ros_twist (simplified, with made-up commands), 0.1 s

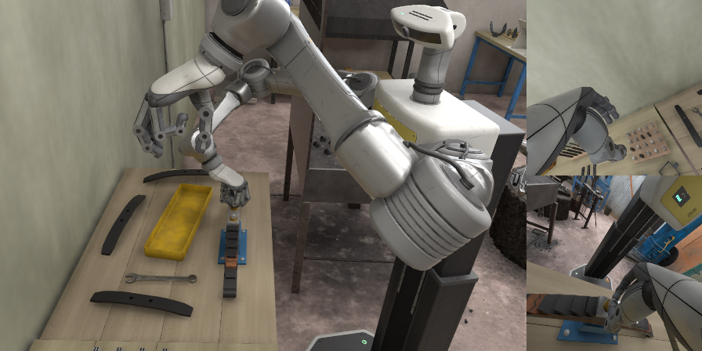R 461 -254 150, 0 2 -100, -87 49 1, 3, tips 17 37 122, 19 65 123, 7 47 71, -11 44 63. L 621 233 623, 0 0 -100, -100 0 0, 49, tips 13 -18 134, 25 -83 135, 6 -83 135, -11 -44 71. Base. Camera 623 850 939, -19 -83 -52, -98 19 5

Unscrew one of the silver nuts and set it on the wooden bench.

right_twist: {linear: {x: -0.014, y: 0.001, z: 0.002}, angular: {x: -0.02, y: -0.03, z: 2.24}}
right_gripper: {position: 0.000}
right_thumb: {thumb_x: 0.000, thumb_y: 0.000, thumb_z: 0.000}
right_index: {index_x: 0.000, index_y: 0.000, index_z: 0.000}
right_middle: {middle_x: 0.000, middle_y: 0.000, middle_z: -0.018}
right_ring: {ring_x: 0.000, ring_y: 0.000, ring_z: 0.000}
left_twist: {linear: {x: 0.000, y: 0.000, z: 0.000}, angular: {x: 0.00, y: 0.00, z: 0.00}}
left_gripper: {position: 0.049}
left_thumb: {thumb_x: 0.000, thumb_y: 0.000, thumb_z: 0.000}
left_index: {index_x: 0.000, index_y: 0.000, index_z: 0.000}
left_middle: {middle_x: 0.000, middle_y: 0.000, middle_z: 0.000}
left_ring: {ring_x: 0.000, ring_y: 0.000, ring_z: 0.000}
cmd_vel: {linear: {x: 0.000, y: 0.000}, angular: {z: 0.00}}
